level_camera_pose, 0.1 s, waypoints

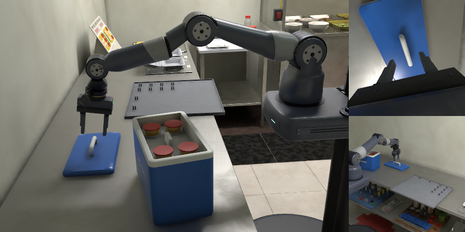R -292 536 1156, -17 99 -1, -98 -17 -6, 61. Base. Camera 629, -2 39 92, 100 4 0
R427634539483599499402483494061 B500500500

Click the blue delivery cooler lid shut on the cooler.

R427635539483599499402483494026 B500501500
